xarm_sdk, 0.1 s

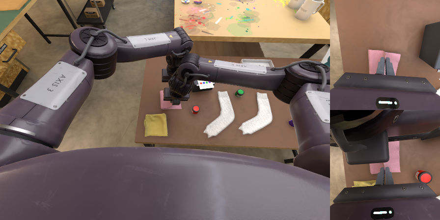R 475 -21 62, 25 11 -96, 8 -99 -9, 3. L 560 -12 61, 3 5 -100, 8 -100 -5, 3. Base. Camera 120 2 657, 45 2 -89, 5 -100 0
right.set_servo_cartesian([475.0, -20.8, 61.5, -174.7, -14.9, 3.3])
right.set_gripper_position(23)
left.set_servo_cartesian([560.0, -11.7, 60.6, -177.3, -2.1, 4.3])
left.set_gripper_position(26)
base.move(0.0, 0.0, 0.0)

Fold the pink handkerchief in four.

right.set_servo_cartesian([474.1, -23.3, 58.7, -174.2, -15.3, 3.1])
right.set_gripper_position(43)
left.set_servo_cartesian([559.7, -14.5, 57.7, -177.3, -2.1, 4.3])
left.set_gripper_position(0)
